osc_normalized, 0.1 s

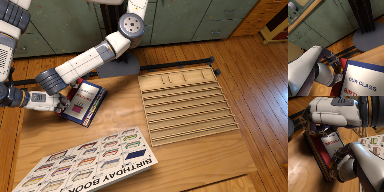R 655 -81 71, 0 0 -100, -32 95 0, 21, tips 15 28 125, 24 64 125, 6 64 125, -10 40 66, -22 39 60. L 537 -52 70, 0 0 -100, 88 48 0, 19, tips 15 -29 124, 24 -63 125, 6 -62 125, -10 -43 56, -22 -42 51. Base. Camera 815 269 656, -40 3 -92, -11 99 8

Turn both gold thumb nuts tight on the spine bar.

[0.000, 0.000, 0.000, 0.000, 0.000, -0.014, 0.59, 0.000, 0.000, 0.000, 0.000, -0.017, 0.001, 0.000, -0.013, 0.001, 0.000, 0.000, 0.000, 0.000, 0.000, 0.000, 0.001, 0.001, -0.002, 0.001, 0.000, 0.216, 0.52, 0.000, 0.013, 0.001, -0.001, -0.011, 0.000, 0.000, -0.011, 0.001, 0.000, 0.000, 0.000, 0.000, 0.000, 0.000, 0.000, 0.000, 0.000]
